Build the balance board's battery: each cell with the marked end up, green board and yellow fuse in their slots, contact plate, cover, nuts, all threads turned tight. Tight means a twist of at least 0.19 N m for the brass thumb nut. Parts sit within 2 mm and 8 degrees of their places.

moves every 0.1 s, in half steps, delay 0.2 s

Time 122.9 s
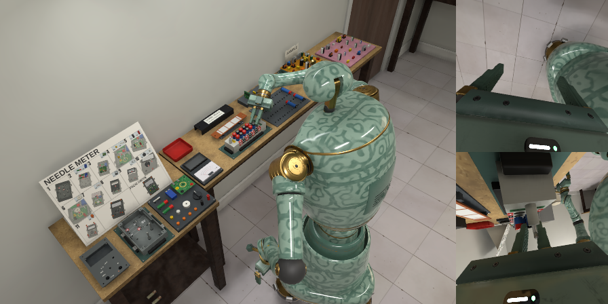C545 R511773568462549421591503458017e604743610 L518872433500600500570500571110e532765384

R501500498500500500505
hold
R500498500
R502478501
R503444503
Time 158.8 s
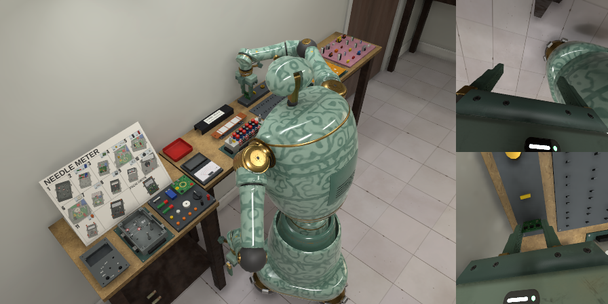C545 R506780634500600500572500430040e577715624 L488872443500600500570500571110e503765395

R500484500502500501495
R500456500
R500426497500502500504
R501400493
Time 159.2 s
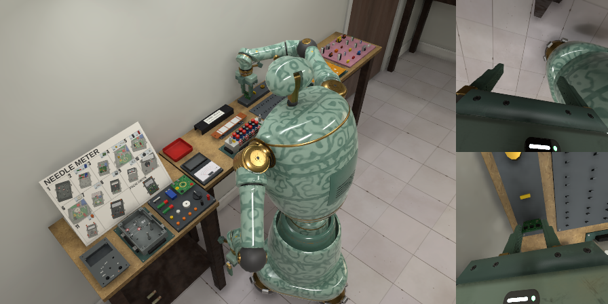C545 R506779634499600500572501430039e578714624 L488872443500600500570500571110e503765395

R501402467
R502426427
R503458397
R504484383497500500500
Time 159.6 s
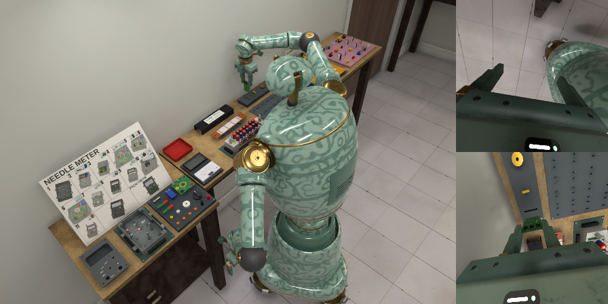C545 R506760631499600500571501430039e579704623 L488872443500600500570500571110e503765395

R505496376
R505500376496500502500
R511502375
R524506378
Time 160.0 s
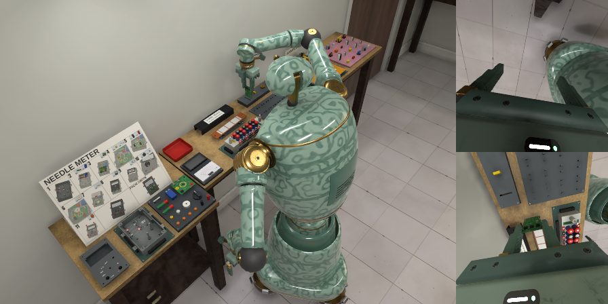C545 R508755607499600500571501430039e579701622 L488872443500600500570500571110e503765395

R533516395499502502500
R532532431
R524534463497500500500
R511520486
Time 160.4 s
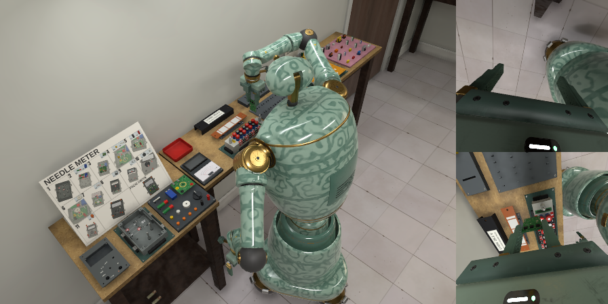C545 R513756582498600500571502429039e575702621 L488872443500600500570500571110e503765395

hold
R501500498
hold
hold
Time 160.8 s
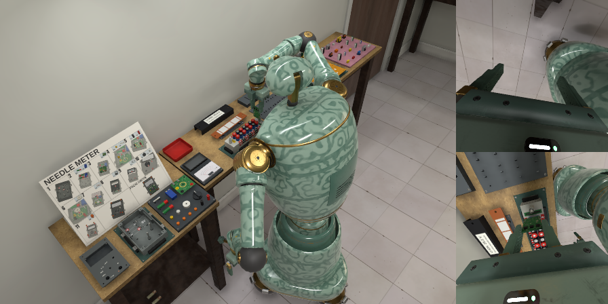C545 R516761577498600499571501429039e575705622 L488872443500600500570500571110e503765395

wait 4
R503514497501498498500
R505528497503498497500
R504530498
R501526498
R500520500
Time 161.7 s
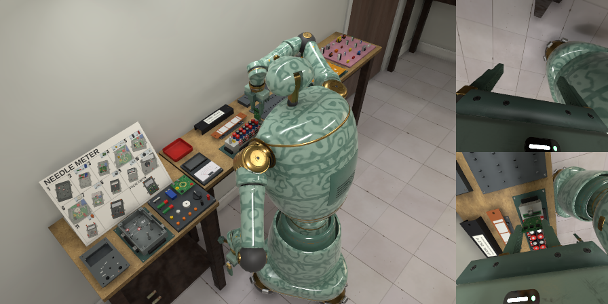C545 R517765577499600500571500430039e574707622 L488872443500600500570500571110e503765395

R500516500
R500510500
hold
hold
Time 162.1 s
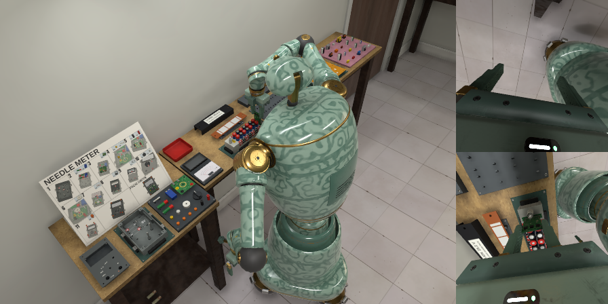C545 R517770577499600500571500430039e573709622 L488872443500600500570500571110e503765395

R501518498
R503534500
R503536500
R500530500
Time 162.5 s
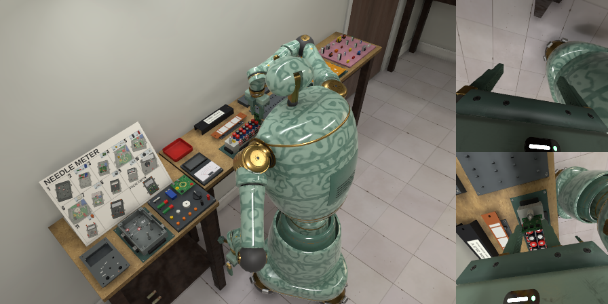C545 R517771577499600500571500430039e573710623 L488872443500600500570500571110e503765395

R501520498
R500510500
R500504500
hold
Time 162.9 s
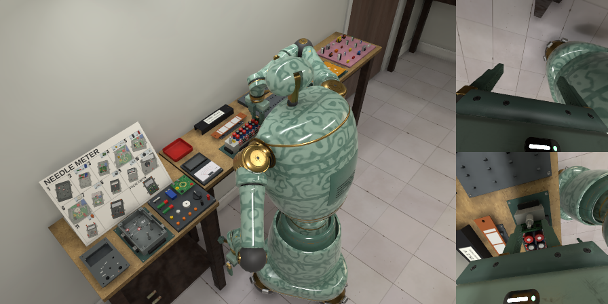C545 R517778577499600500571500430039e572714623 L488872443500600500570500571110e503765395

hold
R501500498500500500510
R501500498500500500509
hold
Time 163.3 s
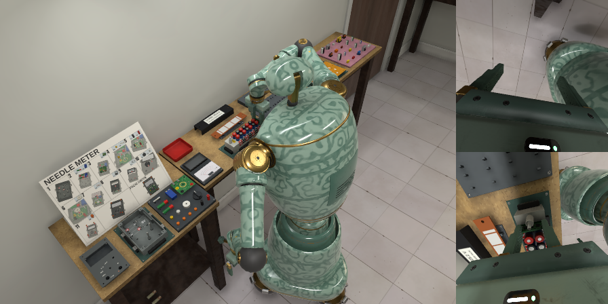C545 R517779577499600500571500430041e572714623 L488872443500600500570500571110e503765395

hold
R500480500
R500450503
R501438524
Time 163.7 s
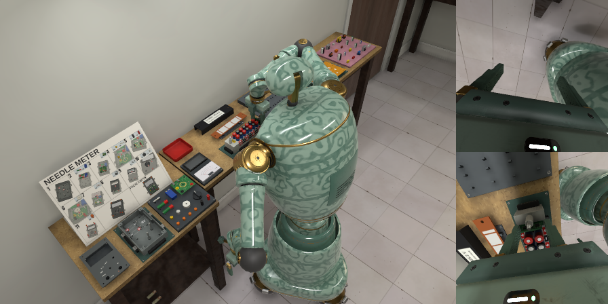C545 R517778577499600500571500430049e572714623 L488872443500600500570500571110e503765395

R500448561
R499468594
R501486611
R502496619500500497500
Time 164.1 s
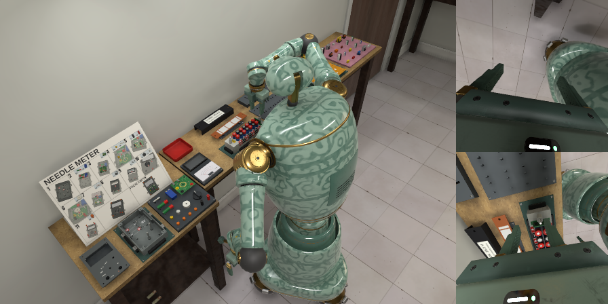C545 R516766589499600499571500430048e580707623 L488872443500600500570500571110e503765395

R502500622
R500502621
R502502622
R502502622
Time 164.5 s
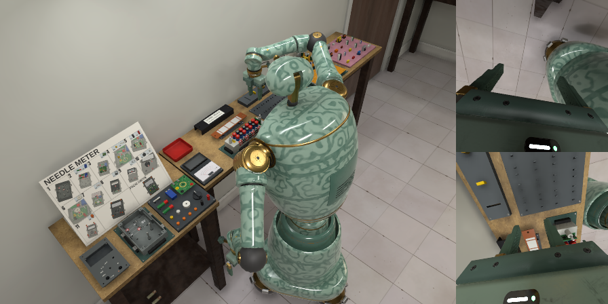C545 R516766612500600499571499430048e587707624 L488872443500600500570500571110e503765395

R500502621
R499518597
R499546558
R500564526
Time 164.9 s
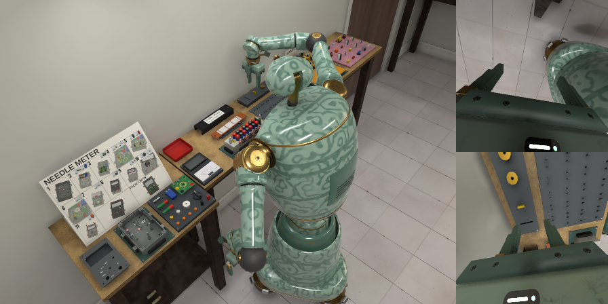C545 R515766638499600499571499430048e587708624 L488872443500600500570500571110e503765395

R501566508
R500548500
R501522498
hold
